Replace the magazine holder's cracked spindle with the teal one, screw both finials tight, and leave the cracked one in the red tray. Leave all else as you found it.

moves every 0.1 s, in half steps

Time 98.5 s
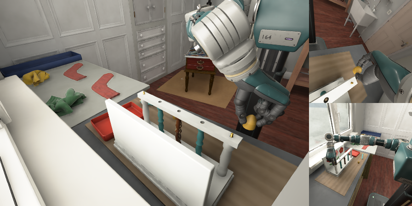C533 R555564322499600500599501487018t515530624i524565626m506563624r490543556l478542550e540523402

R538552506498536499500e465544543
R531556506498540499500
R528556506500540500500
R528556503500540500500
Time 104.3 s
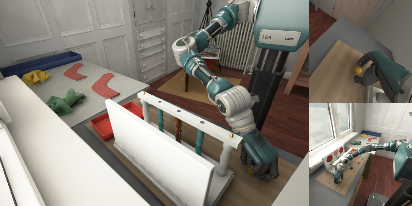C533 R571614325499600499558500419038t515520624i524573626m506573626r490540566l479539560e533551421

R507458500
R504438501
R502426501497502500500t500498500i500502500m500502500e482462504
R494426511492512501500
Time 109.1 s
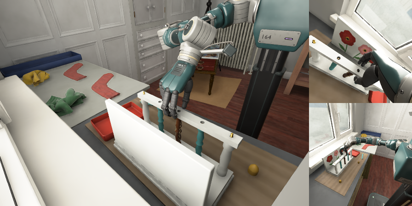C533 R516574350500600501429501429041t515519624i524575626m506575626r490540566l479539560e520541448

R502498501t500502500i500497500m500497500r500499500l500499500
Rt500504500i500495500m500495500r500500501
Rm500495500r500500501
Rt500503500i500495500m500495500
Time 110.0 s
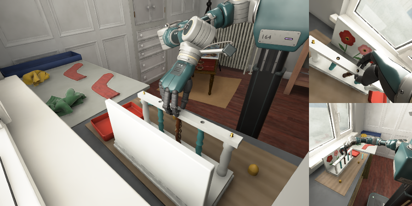C533 R516574350500600501429501429025t515524624i524565626m506564626r490540566l478539560e519541449

Rt502522494i499491497m500491496
Rt502522493i499490497m500490496r500500497l501500497
Rt502522494i499489497m500489496r500500497
R503500500r500500497l501500497
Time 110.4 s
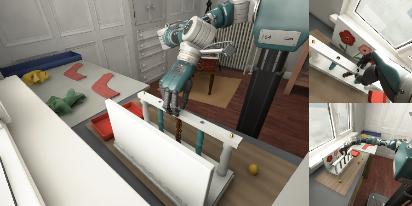C533 R516574350500600501429501429022t516527624i524564625m506564625r490540563l479539557e519541449

Rr500500497
Rr500500497l500500498
Rl500500498
Rt502521493r500501497l500500498
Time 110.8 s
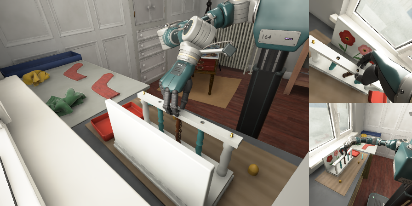C533 R516574350500600501429501429022t516527624i524564625m507564625r490540559l479539554e519541448

R503496500
R503490500l500501498
R503482500
R504482501t501518494i498489497m499489496r499501499l500501499
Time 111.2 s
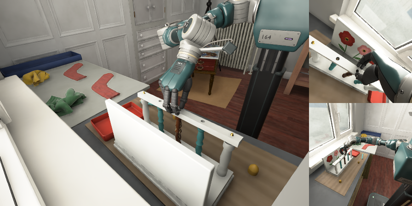C533 R516572350501600501429501430016t516531623i524562625m507562625r490541557l479540551e519540448

R504482501
Rt501520494i498489497m499489496r499502499l500501500
Rt502521493
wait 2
R503492500500500503500
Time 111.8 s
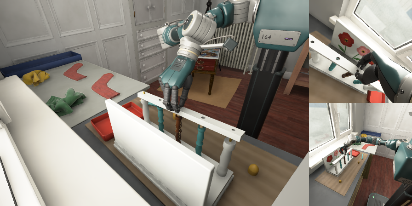C533 R516570350501600501429501430016t516531624i524562625m506561625r490543556l478541551e519539448

R504486501502500504500
R504482501502500504500
R503482500503500502500
hold
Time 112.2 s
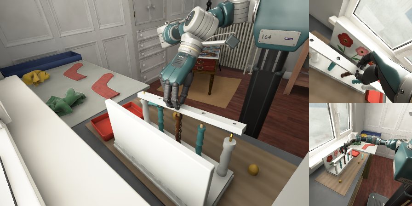C533 R516568350499600502429500430016t516530624i523561625m506561625r490543556l478541551e519538447

hold
hold
hold
R503496500504500505500
R503496500508500509500e498486489
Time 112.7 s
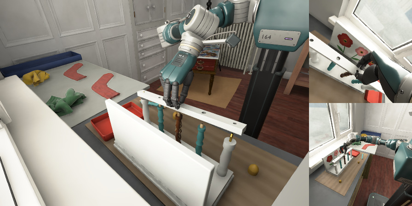C533 R516567350498600503429501430015t516530624i523561625m506560625r490543556l478541551e519538446

hold
hold
hold
hold
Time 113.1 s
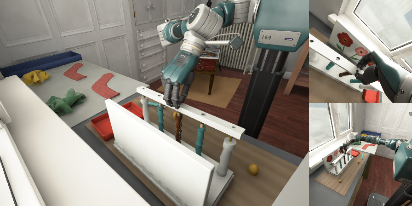C533 R516567350495600506429501430015t516530624i523561625m506560625r490543556l478541551e519536445

R504488501
R504480501
R503482500
R503492500
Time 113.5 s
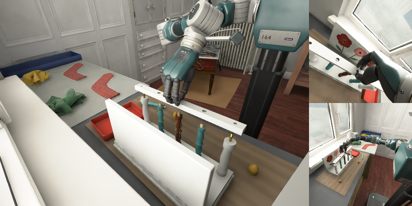C533 R516565350495600506429500430015t515530624i523560625m506560625r490543556l478541551e519535445

R503496500
hold
hold
hold
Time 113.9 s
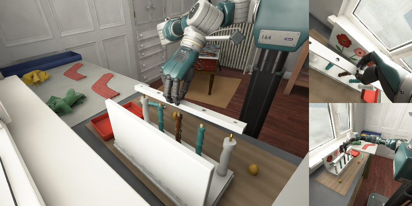C533 R516564350495600506429501430015t515530624i523560625m506560625r490543556l478541551e519535444

R511494508494500495500
R520492520490500490500
R540496540492500491500
R559508555
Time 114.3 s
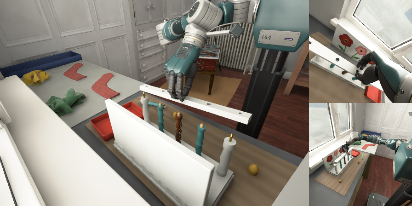C533 R521564355500600501429501430015t515530624i523560625m506560625r490543556l478542551e518536450

R563536555
R555564547
R542586534e507534538
R529594524
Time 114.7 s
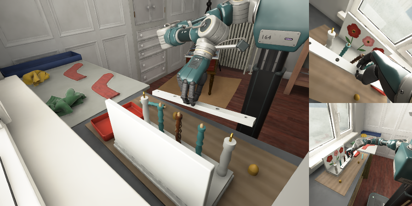C533 R531578364500600501429501430015t515530624i523560625m506560625r490543556l478542551e519542458

R516598515
R510602507
R506602502
R503600500e516538512
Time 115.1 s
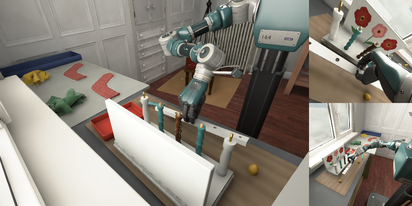C533 R533596366501600501429501430015t515530624i523560625m506560625r490543556l478542551e522551462

R503586500e512528507
R502568501
R503544500
R502528501
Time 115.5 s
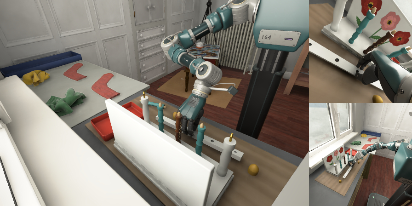C533 R533611366501600501429501430015t515530624i523560625m506560625r490543556l478542551e524556463

hold
hold
R503500500
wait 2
R502498501
Rt502519493
R502496501t502512496i500499499m500495497r500499502l500499501
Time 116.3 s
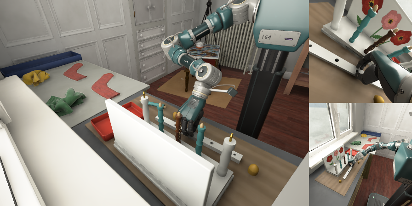C533 R533613366501600501429501430013t515532624i523558624m506561625r490543556l478542551e525557463

R503496500t501498499i500509500m500506499r500499504l501498503
Rt500488501i501516501m500513500r500499506l501498507
Rt500484501i501516501m500514500r500499504
Rt500488502m500509501
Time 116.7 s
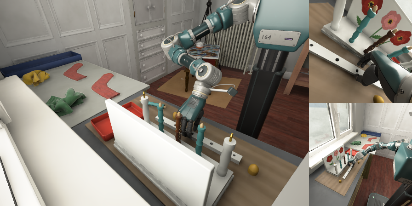C533 R533612366501600501429501430034t515523624i524572625m506572625r490541562l479539557e525557463

Rt500495500i500503500m500503500r500500502l500500502
Rt500499500r500500502
Rr500500502
Rr500500502
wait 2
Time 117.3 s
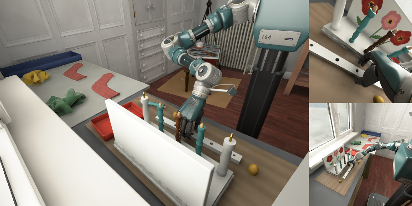C533 R533612366501600501429501430042t515518624i524575625m506575625r490541565l478539559e525557463

R503478500r500499501
R503456500497502500500t500502500i500499500m500498500
R500442500490508500500t500505500i500498500
R497446500483514500500t500501500i500499500m500499500
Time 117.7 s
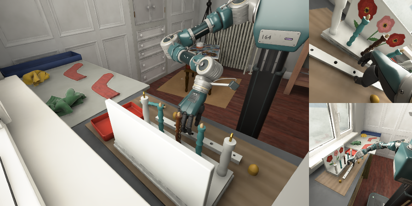C533 R533607366501600499428500430041t515519624i524575625m506574625r490540566l478539559e524555464

R496460502477520498500
R496476502472524497500
R494484501470526497500e507508528
R496488499470526497500
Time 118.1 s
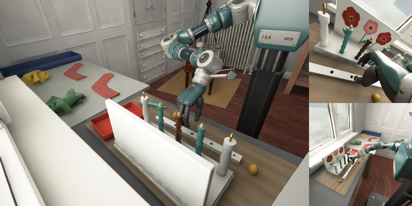C533 R531599365501598479417489445039t515520624i524574625m506574625r490540566l478539559e524556469

R496488502471526498500
R496488502471526498500
R496488502468524499500
R496488499468524499500
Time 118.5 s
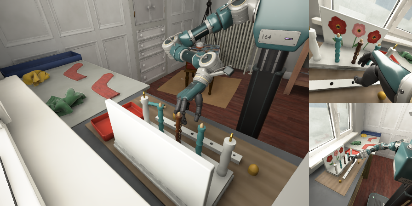C533 R530596365497591459409481464040t515520624i524574625m506574625r490540566l478539559e527560473

R496488499470526497500
R498488499470526497500
R498488499471526498500
R497488500471526498500
